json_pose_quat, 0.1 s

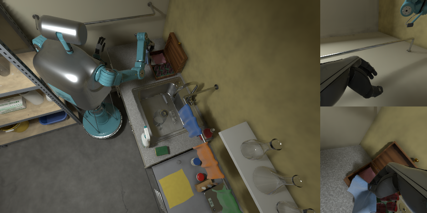R 585 -261 165, -8 3 -100, 88 -47 -9, 0, tips 16 44 122, 17 58 126, 4 52 124. L 427 98 191, 97 21 -11, -11 -2 -99, 34, tips 15 -22 124, 21 -71 126, 4 -71 126. Base. Camera -371 -678 1278, 42 6 -91, 45 -88 15
{"right": {"position": [0.585, -0.261, 0.165], "rotation": [0.035, -0.858, -0.512, 0.025], "gripper": 0.000, "thumb": [0.016, 0.044, 0.122], "index": [0.017, 0.058, 0.126], "middle": [0.004, 0.052, 0.124]}, "left": {"position": [0.427, 0.098, 0.191], "rotation": [0.520, -0.577, 0.470, -0.419], "gripper": 0.034, "thumb": [0.015, -0.022, 0.124], "index": [0.021, -0.071, 0.126], "middle": [0.004, -0.071, 0.126]}, "base": [0.000, 0.000, 0.000]}

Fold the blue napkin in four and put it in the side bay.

{"right": {"position": [0.591, -0.263, 0.154], "rotation": [0.030, -0.860, -0.508, 0.037], "thumb": [0.019, 0.065, 0.112], "index": [0.019, 0.038, 0.117], "middle": [0.004, 0.047, 0.121]}, "left": {"thumb": [0.015, -0.023, 0.124], "middle": [0.004, -0.070, 0.126]}}
